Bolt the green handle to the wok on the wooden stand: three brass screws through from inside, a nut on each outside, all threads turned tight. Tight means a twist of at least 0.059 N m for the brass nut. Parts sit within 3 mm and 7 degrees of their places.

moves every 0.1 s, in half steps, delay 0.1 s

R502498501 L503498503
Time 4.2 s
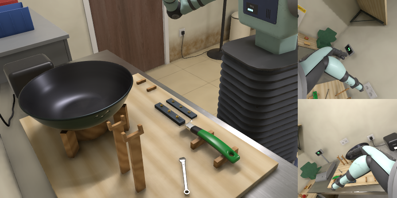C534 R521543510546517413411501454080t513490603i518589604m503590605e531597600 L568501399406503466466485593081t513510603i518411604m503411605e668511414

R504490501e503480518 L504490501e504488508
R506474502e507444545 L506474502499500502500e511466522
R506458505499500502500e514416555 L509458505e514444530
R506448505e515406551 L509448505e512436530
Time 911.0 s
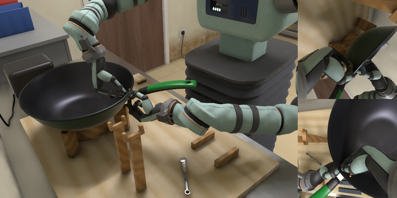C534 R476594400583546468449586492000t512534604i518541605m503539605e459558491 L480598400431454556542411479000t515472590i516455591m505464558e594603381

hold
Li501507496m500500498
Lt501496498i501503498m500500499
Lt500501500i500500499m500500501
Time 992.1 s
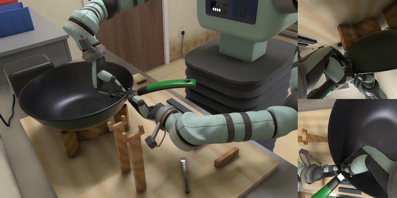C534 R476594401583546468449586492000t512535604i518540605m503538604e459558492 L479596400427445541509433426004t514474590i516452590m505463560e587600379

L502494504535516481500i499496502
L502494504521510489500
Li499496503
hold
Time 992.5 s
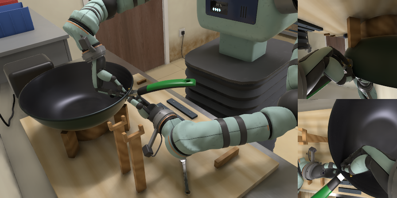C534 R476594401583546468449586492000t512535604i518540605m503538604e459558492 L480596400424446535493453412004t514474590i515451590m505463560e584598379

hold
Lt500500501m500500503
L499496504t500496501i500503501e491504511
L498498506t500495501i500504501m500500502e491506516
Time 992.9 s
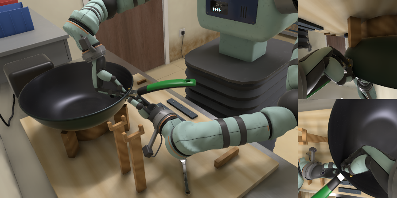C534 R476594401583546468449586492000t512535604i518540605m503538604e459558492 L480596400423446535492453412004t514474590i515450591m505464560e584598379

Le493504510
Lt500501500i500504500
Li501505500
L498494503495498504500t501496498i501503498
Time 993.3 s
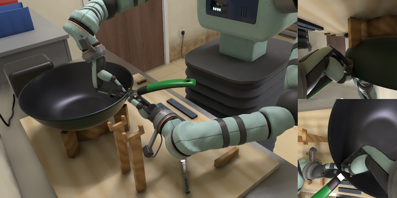C534 R476594401583546468449586492000t512535604i518540605m503538604e459558492 L480597401424446535492453412000t514471591i515454592m505464562e584599381

L498496503469486517500m500500499e507510508
L498496503443474532500t501494498i500502498m500500498
L499496502430472539500i500503499
L497496500425472538500
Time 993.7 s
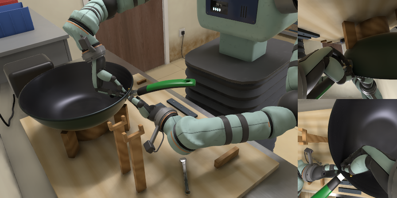C534 R476594401583546468449586492000t512535604i518540605m503538604e459558492 L480597401427445542511430429000t515471590i516454591m505464561e588602382

L497498500425472536500m500500499
L499496502427474533500e520512510
L499496502454484520500
L499494502484494508500
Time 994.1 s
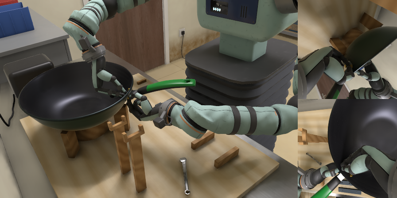C534 R476594401583546468449586492000t512535604i518540605m503538604e459558492 L480597401431453555538412473000t515471590i516454591m505464560e592604383

hold
hold
Lt500496499i501504498
Lt500498499i501502499
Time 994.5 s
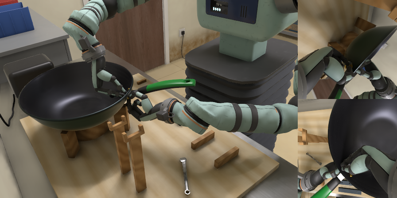C534 R476594401583546468449586492000t512535604i518540605m503538604e459558492 L479597401431454556541411479000t515471590i516454592m505464560e593604383

L500494503t500501500i500499500
hold
L499494502503502500500t500502500i499498500
L500494503530510487500t500503500i499497500
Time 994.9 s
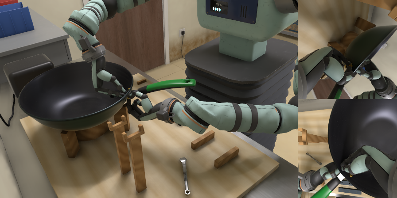C534 R476594401583546468449586492000t512535604i518540605m503538604e459558492 L479597401431454556541412478000t515471590i516454591m505464560e593604383

L500494503559520475500t500504500i499496501
L502496501570526468500t500504500i499496501
L502494501572528465500t500504501i499496502
L502494501572528462500t500501500
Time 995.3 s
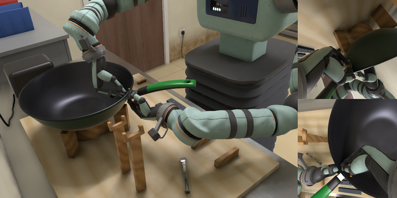C534 R476594401583546468449586492000t512535604i518540605m503538604e459558492 L479597401428446543513428432006t515475590i515451591m505464560e588601381

L500494503565528464500t500498500i499497501
L502494504541518479500
Li499496502
hold
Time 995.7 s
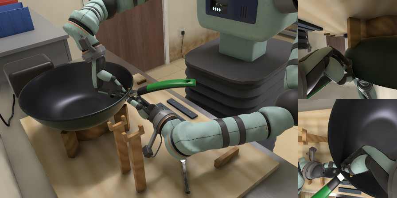C534 R476594401583546468449586492000t512535604i518540605m503538604e459558492 L480596400424446535493453412005t515474590i515450590m505464560e584599381

hold
hold
Li499497502
hold
hold
Li499497503
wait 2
Lt500499501i500499502m500500503
L498496506t500495501i501504501
Li501505500
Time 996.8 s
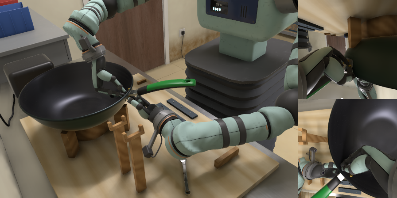C534 R476594401583546468449586492000t512535604i518540605m503538604e459558492 L480596400424446535492453412004t515473590i515450592m505464560e584599381

Lt500495500i501505500
Lt500500499i500501499
L498494503495498504500t500497498i500503498m500500499
L498496503469486517500t501497498m500500498
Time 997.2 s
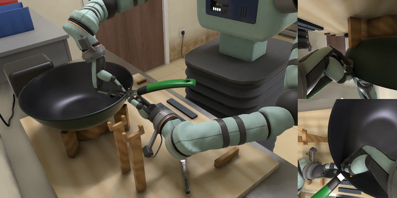C534 R476594401583546468449586492000t512535604i518540605m503538604e459558492 L480597400424446535492453412000t514471591i516454592m505464563e584600381

L498496503443474532500t501496499i500503499
L499496502428472538500m500500498e525516507
L499498502425472538500
L497496500425472536500
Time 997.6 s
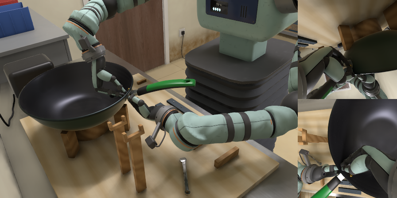C534 R476594401583546468449586492000t512535604i518540605m503538604e459558492 L480597401428446544516426435000t515471590i516454591m505464561e588602382

L499494502427474533500
L499494502454484520500
L499496502484494508500
hold
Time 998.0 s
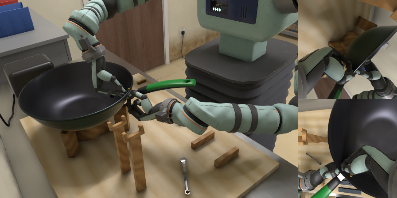C534 R476594401583546468449586492000t512535604i518540605m503538604e459558492 L479597401431455556541411479000t515470590i516454591m505464560e593604382

hold
L500494503t499498499i500502499
Lt500500499i500501500
Lt500501500i500499500
L500494503503502500500t500502500i500498500
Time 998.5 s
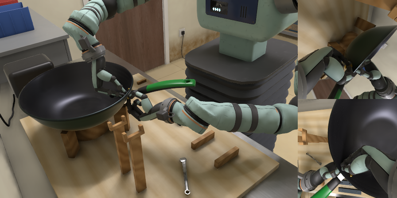C534 R476594401583546468449586492000t512535604i518540605m503538604e459558492 L479597401431454556542411479000t515471590i516454591m505464560e593604382

L502494501530510487500t500503500i500497500
L502494501559520475500t500504501i499496501
L502494501572526469500i499496501
L502494501572528465500i499496501
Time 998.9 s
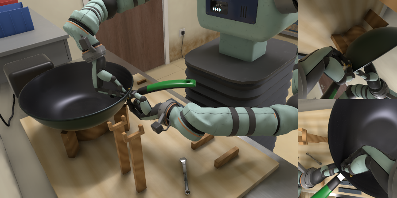C534 R476594401583546468449586492000t512535604i518540605m503538604e459558492 L479597401430448548526418449004t515474590i516452591m505464560e591603382

L502494501572528462500
L500494503565528464500i499497501
L500494503539518479500t500499500
L500494503513506493500i499497502
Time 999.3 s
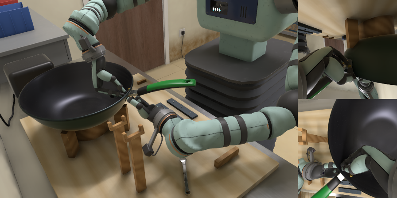C534 R476594401583546468449586492000t512535604i518540605m503538604e459558492 L479596400424446536494450413006t515475590i515450590m505464560e585600381

hold
Lt500499500
L501494506499500502500t500501500i499494502
Rt501502500i499500500m500503501 L502496504494498505500i499493502m500500501
Rt501496500i500506500m500509501 L506500502486494509500i498492503m500500502
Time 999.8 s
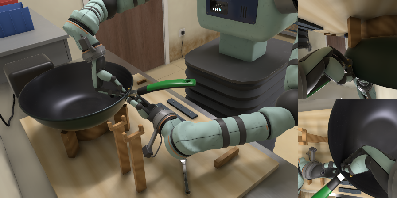C534 R476594401583546468449586492000t512535604i518540605m503538604e459558492 L480596400423446536492453412005t515474590i515450591m505464560e584599380

R502498501t501491500i500513501m500513501 L510502500477490513500
R496496502m500514501 L511504499473488515500i499494502
R486492505i500511500m500513501 L516508499471488518500t499500500m500500501
R478484509i499505500m501509501 L522508497468488518500i500498500e528516509
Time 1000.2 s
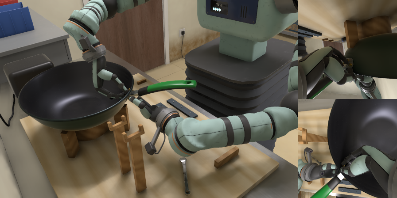C534 R476594401583546468449586492007t513529604i518549606m503548604e459558492 L481597400426445539502440420009t515475590i514444593m505464562e587600380

R470470513i499501499m500501500 L525504497468490518500i501503499
R468456516i500499500 L524502498469490517500i501504498
R475436513m500497500 L524502495471492515500
R484426511 L522500494472494514500i500502499
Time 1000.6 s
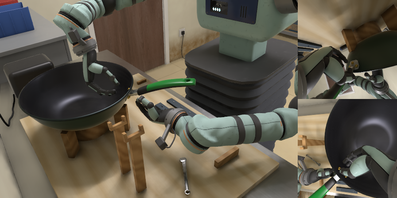C534 R469589403583546468449586492015t513527604i518553605m503554605e458554493 L486599399430446546517425437009t514475590i515444592m505464562e594603381

R494450505 L514498495481496508500
hold
R502496501
hold
